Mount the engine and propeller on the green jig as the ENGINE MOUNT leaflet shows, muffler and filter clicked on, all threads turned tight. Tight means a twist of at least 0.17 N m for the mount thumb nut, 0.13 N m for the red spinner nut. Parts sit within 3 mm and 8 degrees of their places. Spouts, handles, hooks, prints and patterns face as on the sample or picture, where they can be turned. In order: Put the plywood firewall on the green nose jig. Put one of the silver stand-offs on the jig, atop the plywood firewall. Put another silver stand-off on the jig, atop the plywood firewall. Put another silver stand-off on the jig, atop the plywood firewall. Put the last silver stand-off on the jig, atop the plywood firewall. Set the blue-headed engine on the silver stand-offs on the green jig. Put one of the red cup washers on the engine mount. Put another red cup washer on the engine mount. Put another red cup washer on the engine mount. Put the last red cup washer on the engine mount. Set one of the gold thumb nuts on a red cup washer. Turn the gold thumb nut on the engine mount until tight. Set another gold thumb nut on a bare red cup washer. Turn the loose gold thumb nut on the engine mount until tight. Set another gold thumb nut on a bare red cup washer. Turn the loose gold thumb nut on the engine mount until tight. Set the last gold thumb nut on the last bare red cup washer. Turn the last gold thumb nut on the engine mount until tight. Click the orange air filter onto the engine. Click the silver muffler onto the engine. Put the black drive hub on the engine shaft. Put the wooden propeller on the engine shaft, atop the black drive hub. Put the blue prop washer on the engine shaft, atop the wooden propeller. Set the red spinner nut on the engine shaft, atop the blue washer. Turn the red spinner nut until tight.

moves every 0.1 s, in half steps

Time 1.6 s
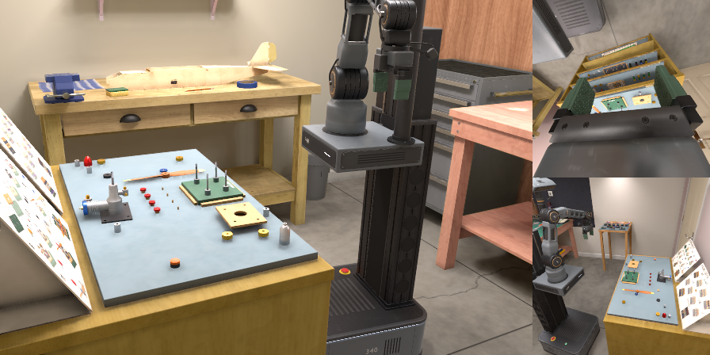C520 R585563587501600500533500405094e575498670

hold
B500500503
B500500510
B500500522
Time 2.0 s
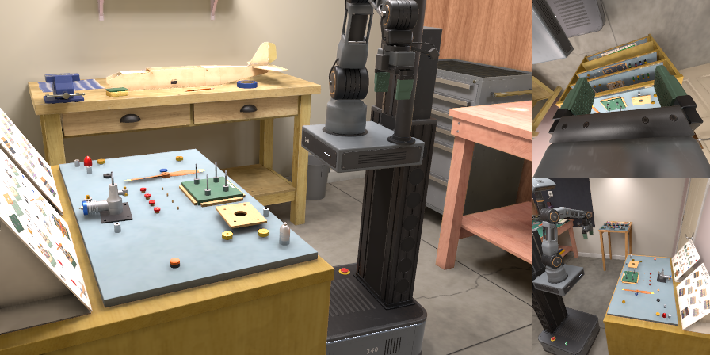C520 R587563587501600500534500406094e575498670

B500500533
B500500543
R503500500 B500500551
B500500559
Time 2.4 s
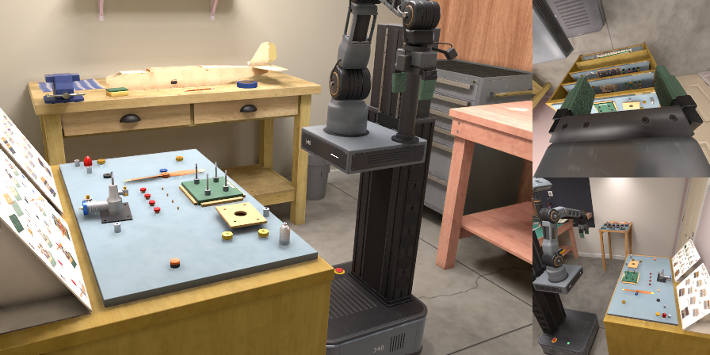C520 R602563588501600501547500412094e578498668

B500500565
B500500570
B500500575
B500500579
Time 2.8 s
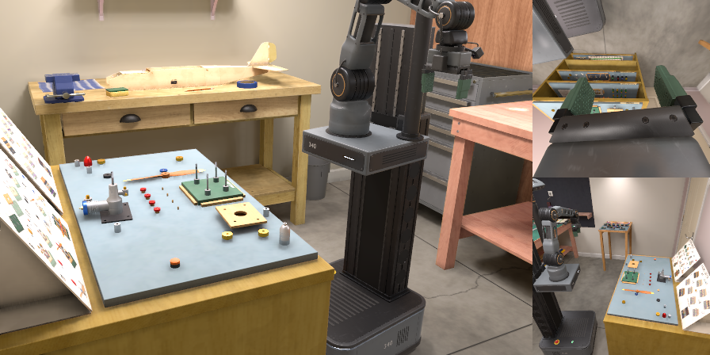C520 R625563594500600501565500424094e584498667

B500500580
B500500580
B500500578
B500500576
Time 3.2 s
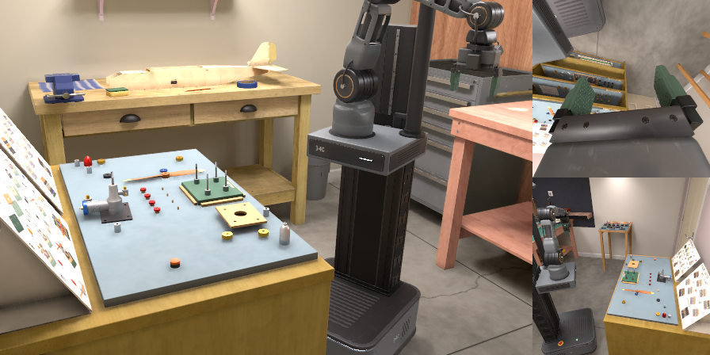C520 R648563606500600501581500441094e590498667

B500500572
B500500567
B500500560
B500500552
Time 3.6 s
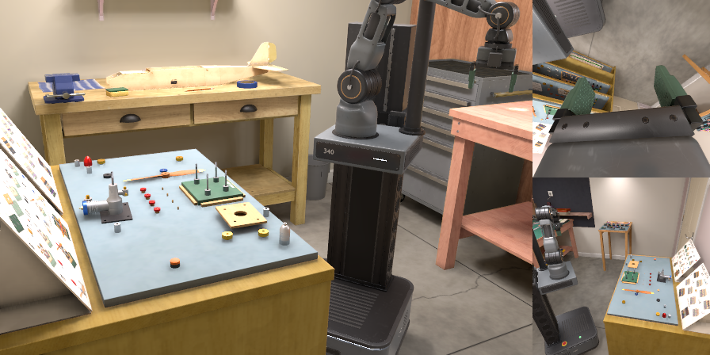C520 R664563619500600501591500458094e596498669

B500500543
B500500533
B500500523
R499500499 B500500512
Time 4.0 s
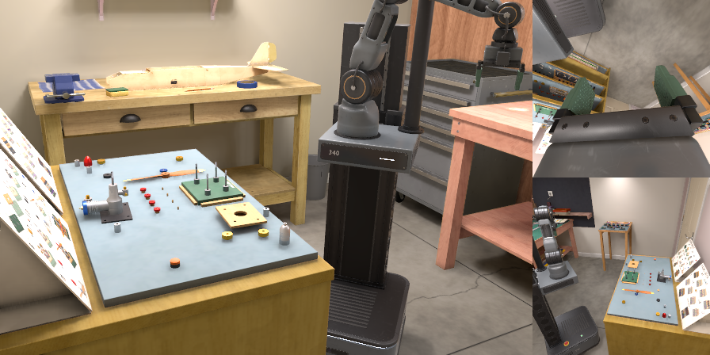C520 R670563627500600501594500467094e599498670

R497500497 B503500504
B513500500
B528500499
B542500499
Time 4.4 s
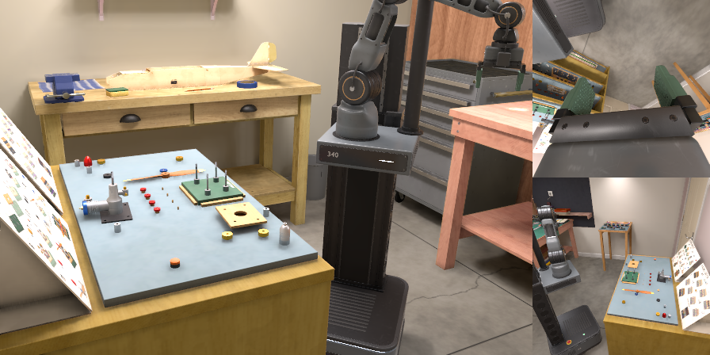C520 R668563619500600501594500467094e597498664

B552500499
B556500500
B555500500
B549500500
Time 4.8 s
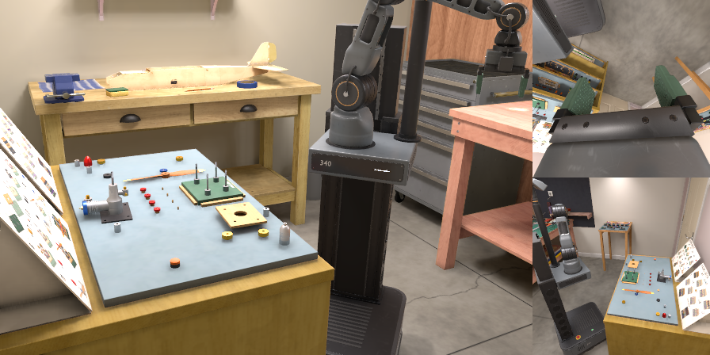C520 R660563596500600501594500467094e589498642

B538500500
B523500500
B509500499
B502500493
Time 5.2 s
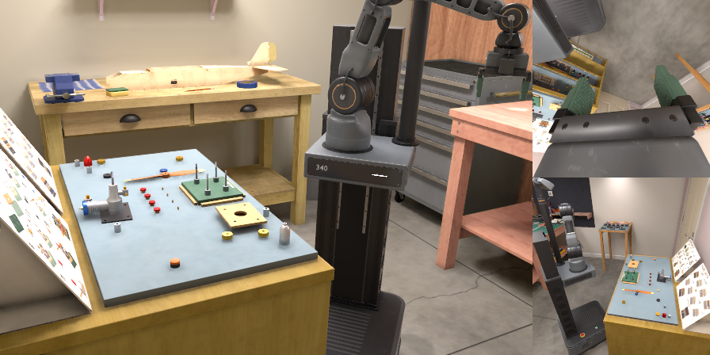C520 R657563588500600501594500467094e585498632

B503500482
B506500468
B509500456
B511499447
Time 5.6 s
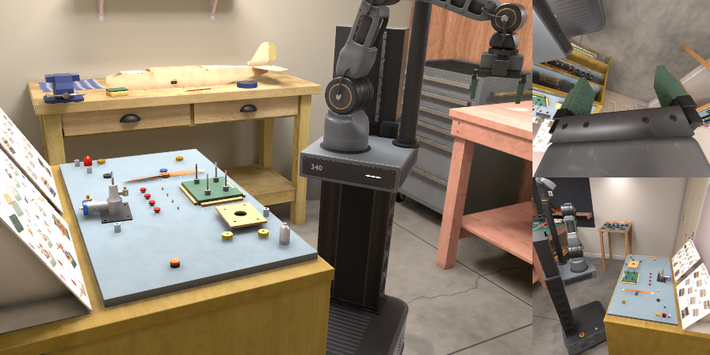C520 R648563577500600501590500457094e582498629

R499500499 B513499439
R497500497 B514499432
B515499428
B516499424
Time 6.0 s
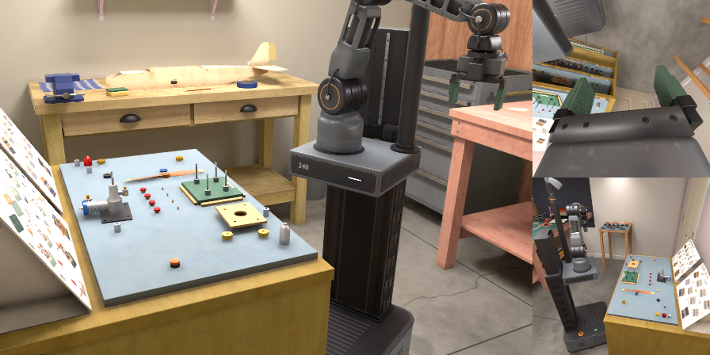C520 R627563557500600501579500439094e574498622

B516499423
B516499423
B516499424
B516499428
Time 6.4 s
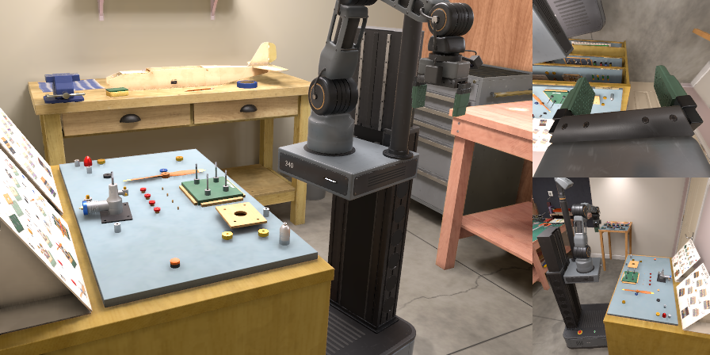C520 R599563541500600501563500423094e562498616

B514499434
B512499442
B510499451
B509499461
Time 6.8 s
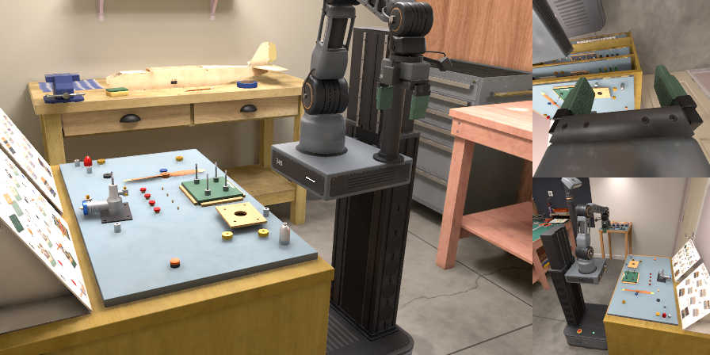C520 R577563534501600501549500413094e553498614

B506500472
B504500484
R504500501
hold
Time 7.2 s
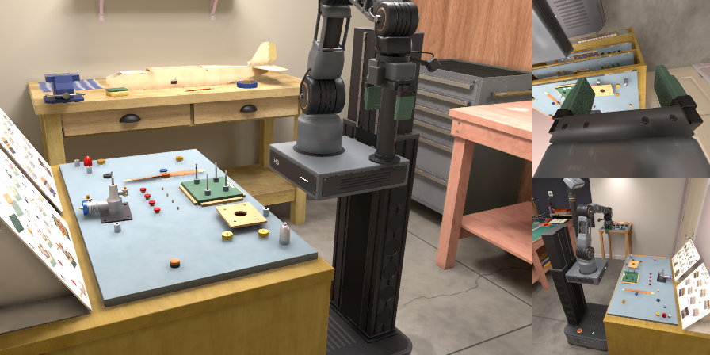C520 R572563533501600501546500411094e550498613

hold
hold
hold
B502500500
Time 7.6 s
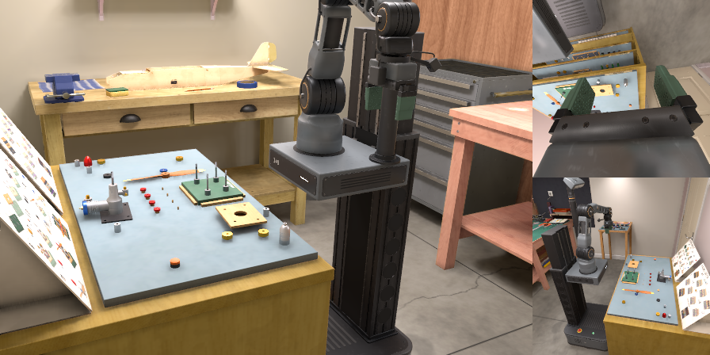C520 R572563533501600501546500411094e550498613

B510500500
B521500500
B525500500
B517500500
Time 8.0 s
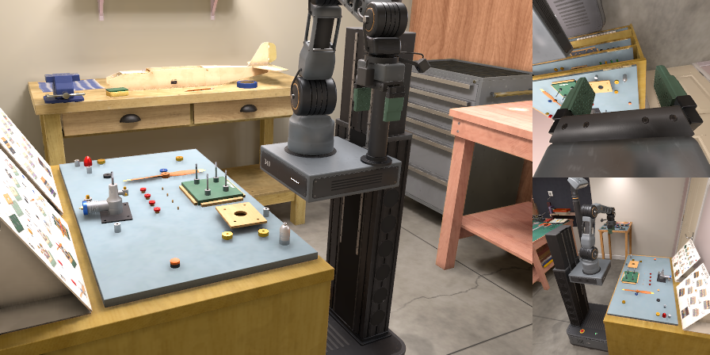C520 R564564529501600501546500411094e543498610

hold
hold
hold
hold
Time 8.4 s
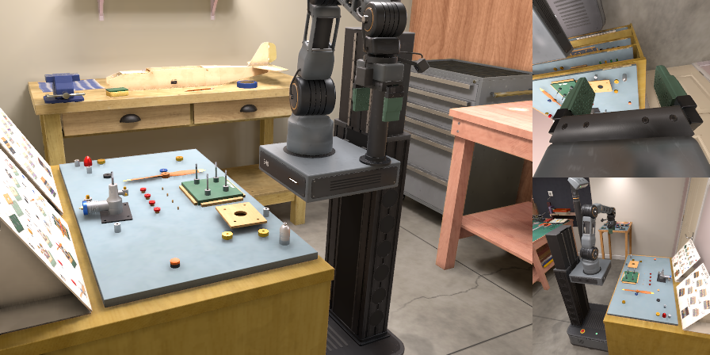C520 R564563529501600501546500411094e542498609

hold
hold
hold
R490496502500498500500
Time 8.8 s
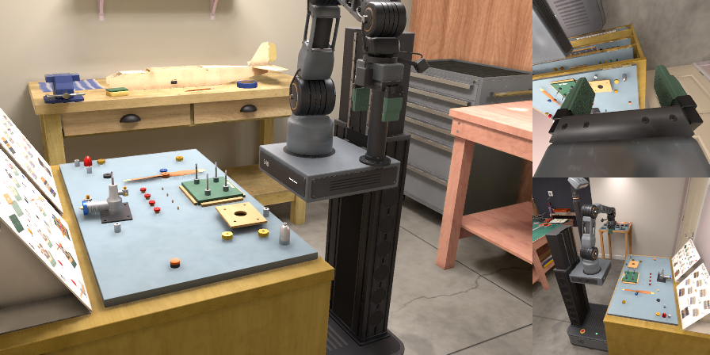C520 R564563529501600501546500411094e542498609

R479496505500494500500
R456514508500490500500
R435536510500484500500
R420552511500474500500
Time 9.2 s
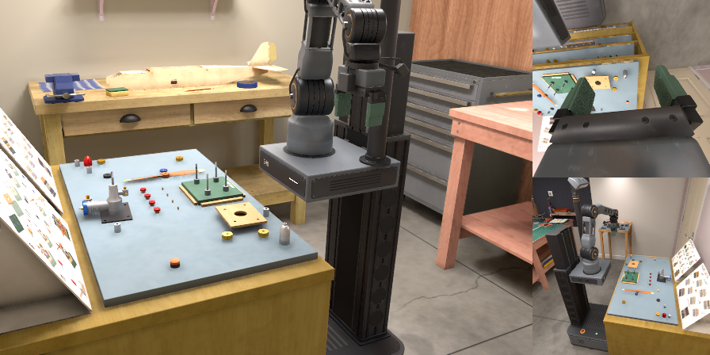C520 R553568530501600500555500416094e540497611

R414558514500464500500
R411560514500452500500
R410560513500440500500
R413560513501432501500
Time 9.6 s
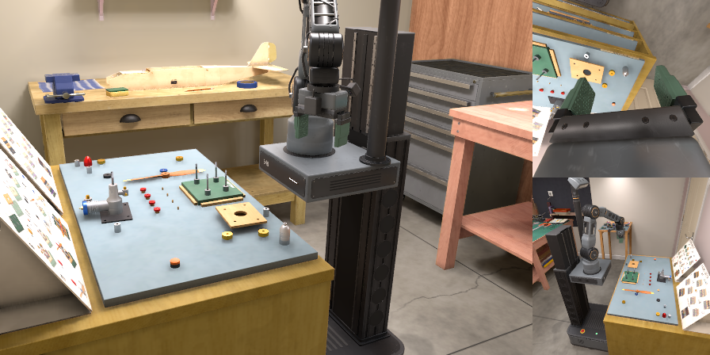C520 R533581532502600501582499443094e536497611

R414560514500426503500
R414558514499424501500
R414558512500424500500
R414558512500430500500
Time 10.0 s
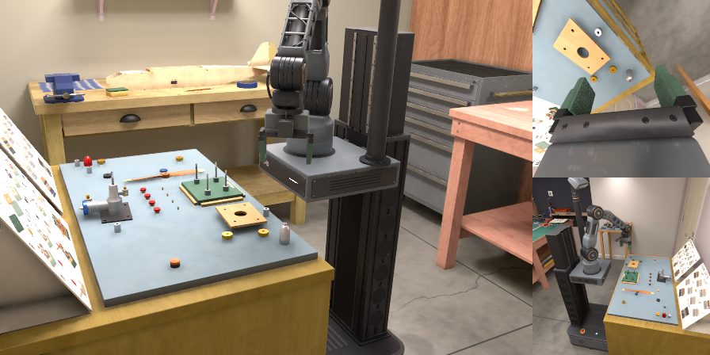C520 R514595535501600501600499496094e532499606

R413560513499436501500
R414564514499446501500
R420568511501456501500
R434570508501470501500
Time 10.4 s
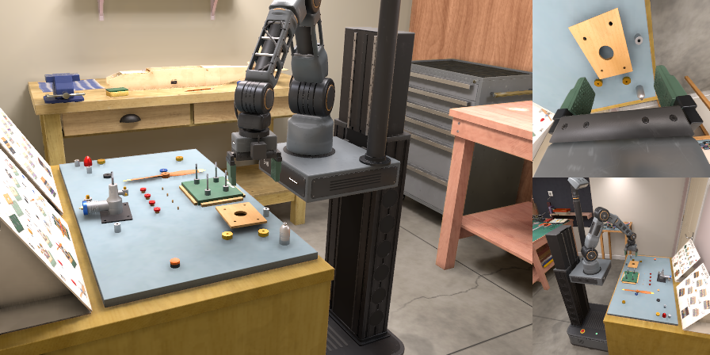C520 R496609537501600501594499533094e523503597

R451570505499482501500
R472556503499490501500
R489538500
R497516500
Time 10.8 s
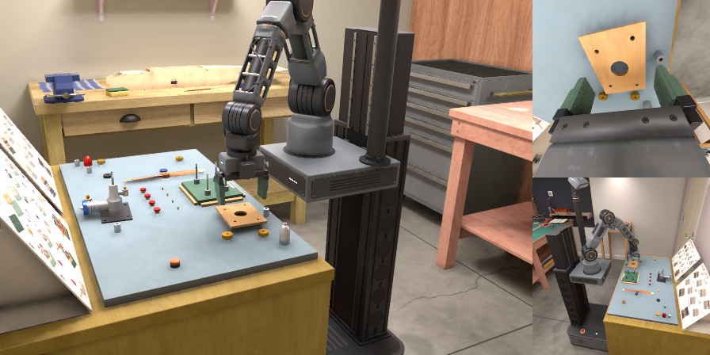C520 R491620538501600500592499539094e517508591

R500504500500498500500
hold
hold
hold
R497512497
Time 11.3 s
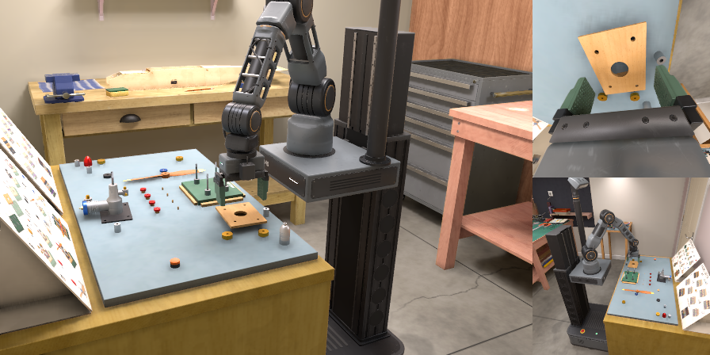C520 R491620538501600500592499540094e517508590

R497524494
R499538496
R499542499
R500534500
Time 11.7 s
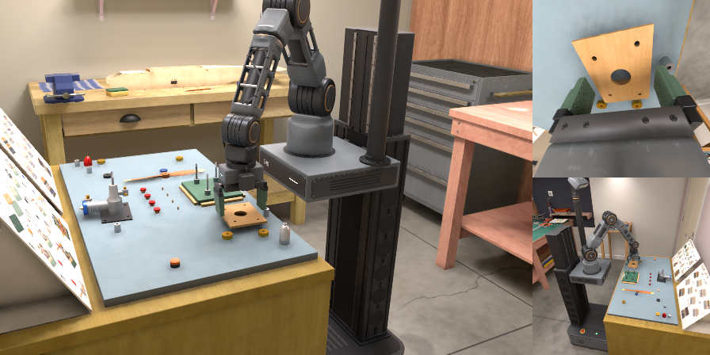C520 R490627537501600501592499540094e515512586

R500522500
hold
hold
R500500500500500503460
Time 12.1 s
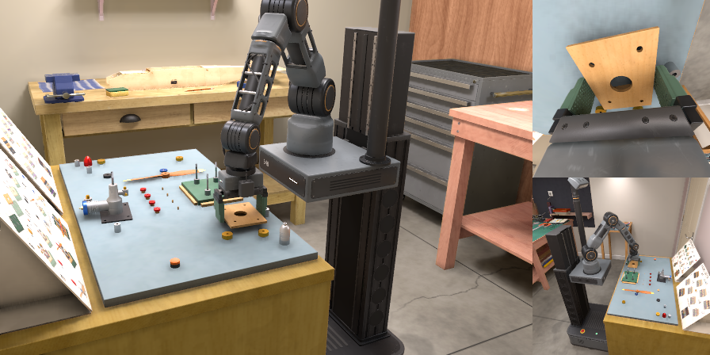C520 R490630537501600500592499540094e514513584

R500500500501500501460
R500500500500500500460
hold
hold
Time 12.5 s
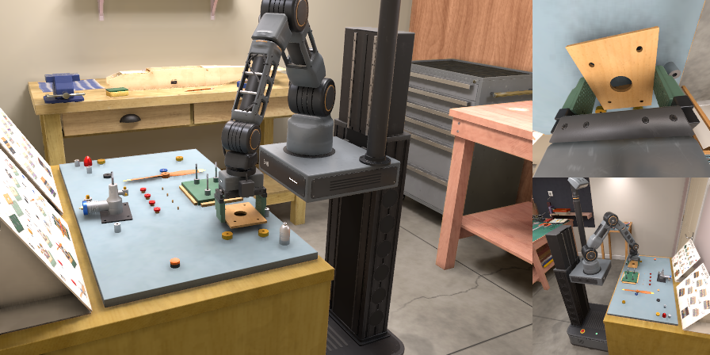C520 R490630537500600500592500540090e514513584

R500500500500500500490
R500500500500500500490
R500500500500500500490
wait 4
R499486501500502500500
R499470504500508500500
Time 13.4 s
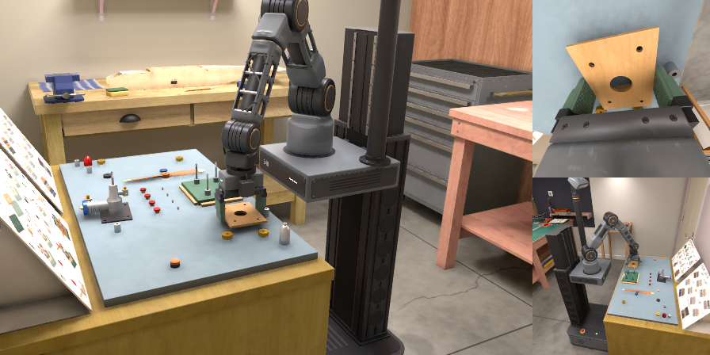C520 R490629537500600501592500539089e514513585

R492450514500526500500
R483436523500544500500
R479442530500560500500
R477462533500572500500
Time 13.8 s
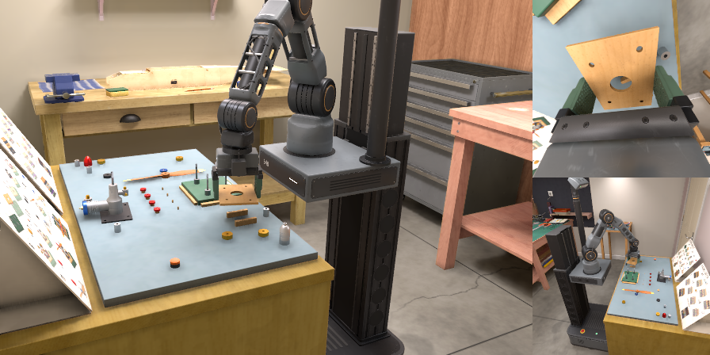C520 R487617541500600500600500510089e517507593

R477478533500576500500
R478484532500576500500
R478488532500576500500
R478492532500576500500
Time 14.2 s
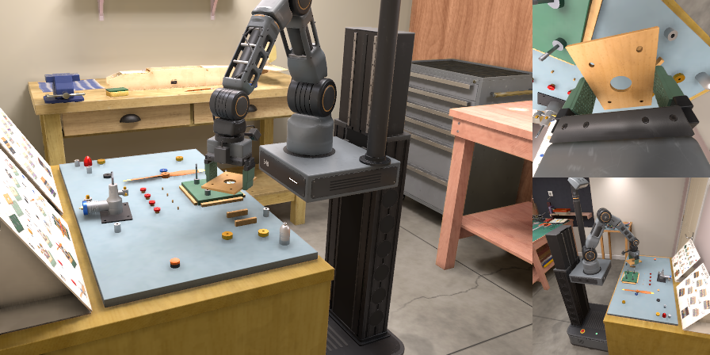C520 R482613548500600500588500453089e516504599

R478494532500576500500
R479496530501578499500
R479496530500576500500
R479494530500576500500
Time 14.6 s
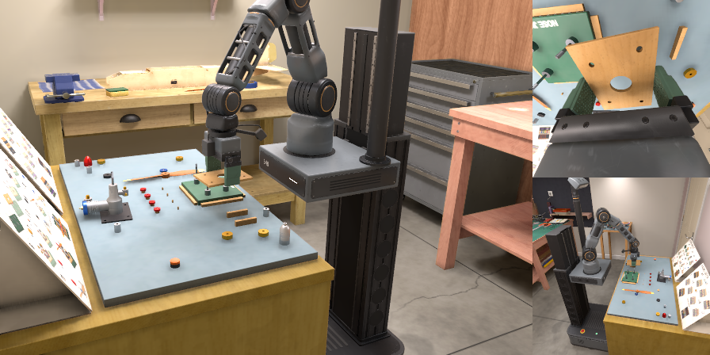C520 R477612555501600500548500412089e515503603

R479494530500576500500
R478496532500576500500
R478496532500576500500
R477494533500576500500
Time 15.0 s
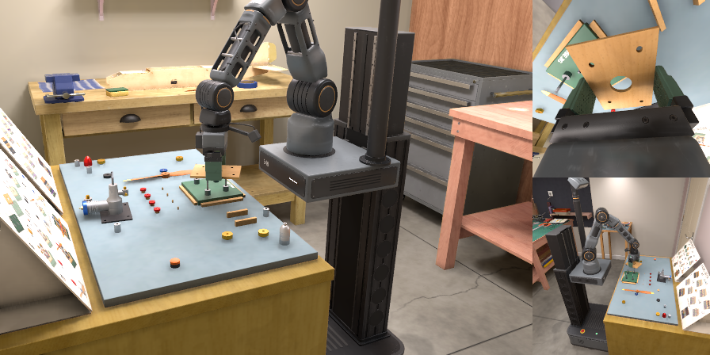C520 R472611562501600500492500400089e514502606

R474494536501576501500
R471494539501576501500
R468494544500576500500
R464494552500576500500
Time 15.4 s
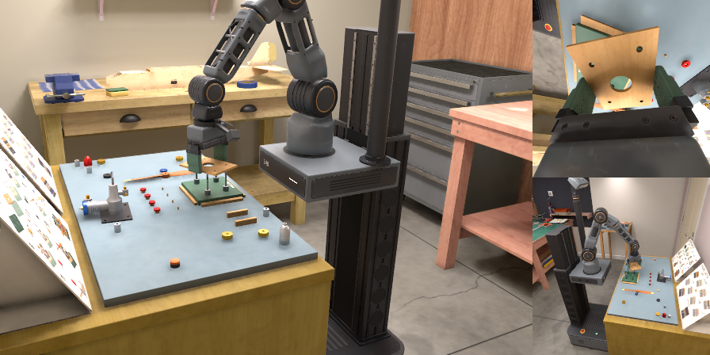C520 R466610570501600500438500421089e513501610

R459496560500568500500
R457498562500558500500
R468506544501538501500
R482514524501518501500
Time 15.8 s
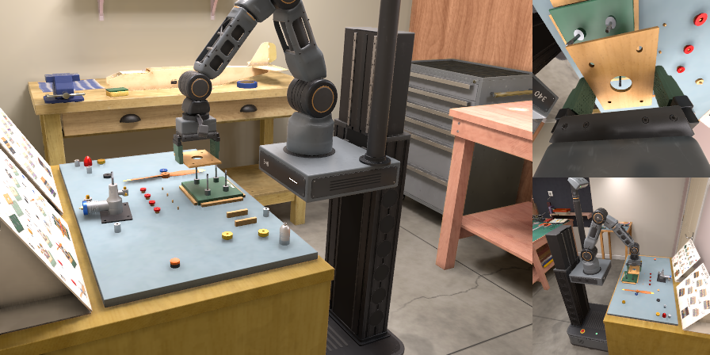C520 R457610582501600499411500454089e510501614

R492512509
hold
hold
hold
hold
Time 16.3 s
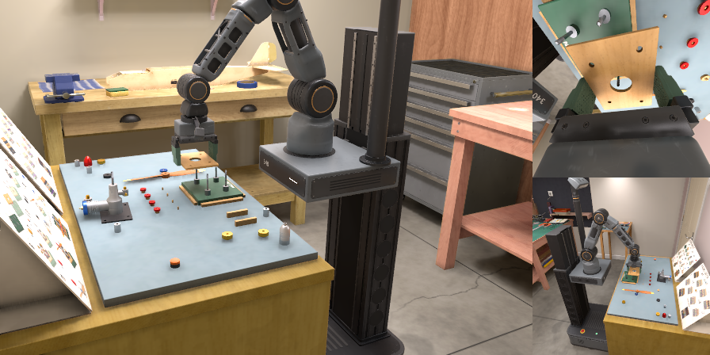C520 R456611583500600500410500456089e509502613

hold
hold
R510500498
R523502497
R538506495
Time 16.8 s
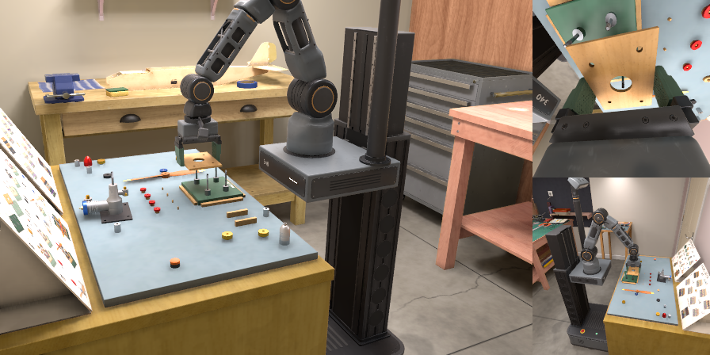C520 R459612583500600500410500456089e510501614

R548508493499498499500
R541508495
R528508497
R513508498
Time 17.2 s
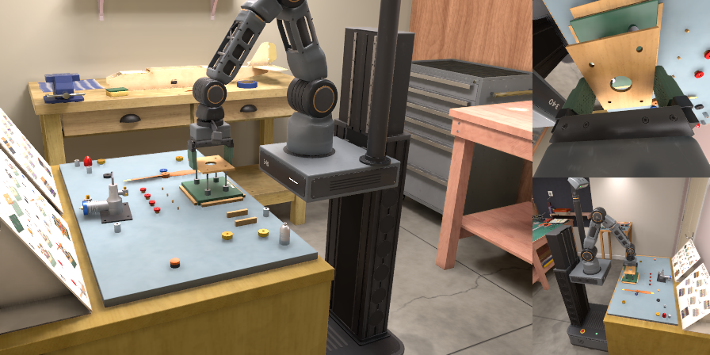C520 R467614582501600499411500455089e514500614

R503508500
R500510500
R500512500
R500524500
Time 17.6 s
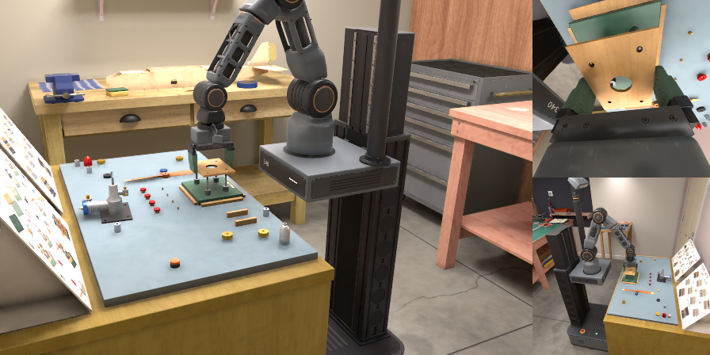C520 R467616582501600499411500455089e513501613

R500536500
R500538500
R500532500
R501526501
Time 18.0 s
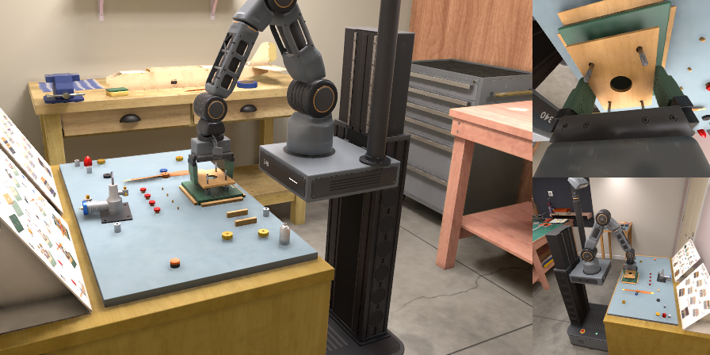C520 R467624582501600499411501455089e507504609

R500520500
R500512500
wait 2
R500500500500500500510
hold
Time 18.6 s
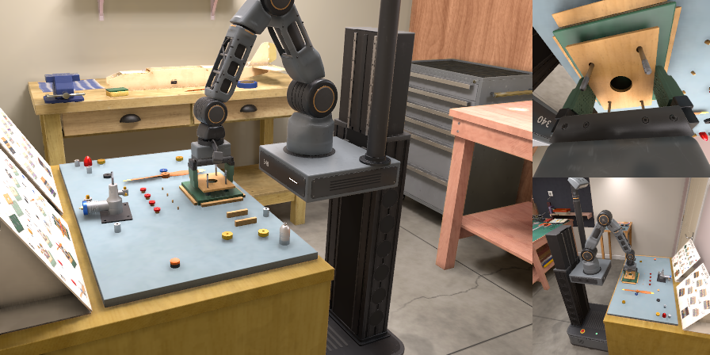C520 R467626582501600499411501455089e505505608

hold
hold
hold
hold
R500492500
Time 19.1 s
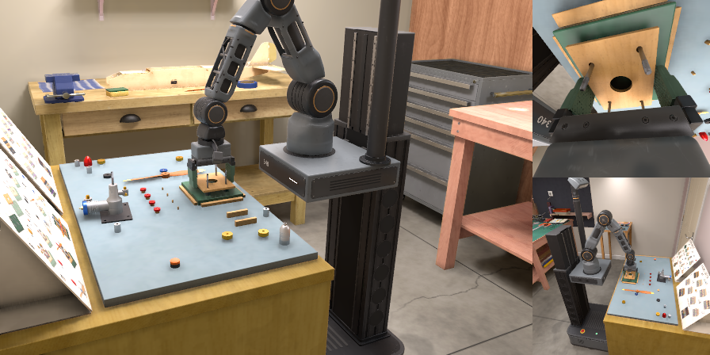C520 R467626582501600499411500455094e505505608

R500480500500498500500
R506458494499492499500
R511434483497480497500
R525430466491464495460
